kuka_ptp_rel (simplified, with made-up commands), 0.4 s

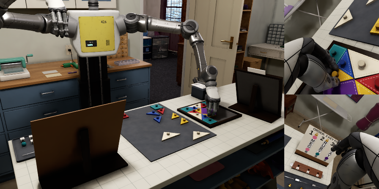R joints 73 71 -29 115 -102 102 -127, 531 -238 1318, 0 0 -100, 100 0 0, 104, tips 9 -10 133, 25 112 135, 7 113 135, -11 113 131. L joints 58 75 -108 79 16 4 80, 637 505 855, 0 0 -100, -95 31 0, 17, tips 16 -34 135, 27 -67 136, 7 -66 135, -11 -46 61. Torso joints 822. Base. Camera 1603 -327 1423, -86 37 -35, 39 92 0

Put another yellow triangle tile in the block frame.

L: PTP_REL {A1 4.41, A2 1.64, A3 -3.67, A4 3.58, A5 -0.58, A6 -0.37, A7 0.96}
L: GRIP(24.5)
L: SET_index({index_x -0.3, index_y 1.5, index_z -0.3})
L: SET_middle({middle_x 0.0, middle_y 0.2, middle_z -0.1})
L: SET_ring({ring_x 0.1, ring_y 1.1, ring_z 5.2})
